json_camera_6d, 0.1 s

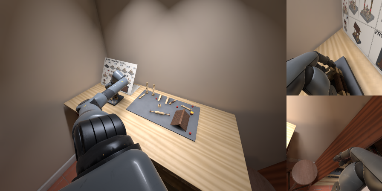R 562 251 104, 0 78 63, 87 -32 39, 96, tips 17 -13 122, 29 106 123, 6 107 125, -18 107 121. L -286 -30 892, -2 80 60, 92 24 -30, 63, tips 17 7 124, 28 -100 125, 6 -44 74, -13 -41 66. Base. Head 60 39. Camera 1400, 0 -78 -63
{"right": {"position": [0.562, 0.251, 0.104], "rotation": [-0.501, -0.546, 0.672, 0.865, -0.316, 0.389], "gripper": 0.096, "thumb": [0.017, -0.013, 0.122], "index": [0.029, 0.106, 0.123], "middle": [0.006, 0.107, 0.125], "ring": [-0.018, 0.107, 0.121]}, "left": {"position": [-0.286, -0.030, 0.892], "rotation": [0.383, -0.550, 0.742, 0.924, 0.242, -0.297], "gripper": 0.063, "thumb": [0.017, 0.007, 0.124], "index": [0.028, -0.100, 0.125], "middle": [0.006, -0.044, 0.074], "ring": [-0.013, -0.041, 0.066]}, "base": [0.000, 0.000, 0.000], "head": [1.046, 0.682]}

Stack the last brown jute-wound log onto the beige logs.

{"right": {"position": [0.562, 0.251, 0.104], "rotation": [-0.501, -0.546, 0.672, 0.865, -0.316, 0.389], "gripper": 0.096, "thumb": [0.017, -0.013, 0.122], "index": [0.029, 0.106, 0.124], "middle": [0.006, 0.107, 0.125], "ring": [-0.018, 0.107, 0.121]}, "left": {"position": [-0.286, -0.032, 0.891], "rotation": [0.383, -0.550, 0.742, 0.924, 0.242, -0.297], "gripper": 0.063, "thumb": [0.018, 0.007, 0.124], "index": [0.028, -0.099, 0.125], "middle": [0.006, -0.044, 0.074], "ring": [-0.013, -0.041, 0.066]}, "base": [0.000, 0.000, 0.000], "head": [1.045, 0.682]}
